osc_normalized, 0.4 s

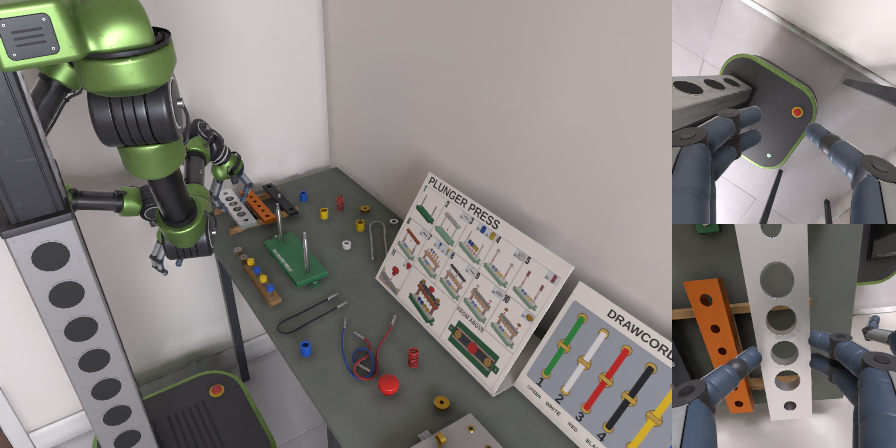R 335 229 859, 0 1 -100, -100 0 0, 40, tips 0 -28 145, 12 29 146, -12 29 146. L 127 250 705, -24 0 -97, 89 41 -22, 40, tips 0 29 146, 12 -28 147, -12 -28 147. Base. Camera -43 -1072 1679, 39 72 -57, 87 -50 -4

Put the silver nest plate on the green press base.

[0.001, -0.514, 0.285, 0.000, 0.000, 0.000, 0.60, 0.000, 0.000, 0.000, 0.000, 0.000, 0.000, 0.000, 0.000, 0.000, 0.000, 0.000, 0.000, 0.000, 0.000, 0.000, 0.37, 0.000, 0.000, 0.000, 0.000, 0.000, 0.000, 0.000, 0.000, 0.000, 0.000, 0.000, 0.000]
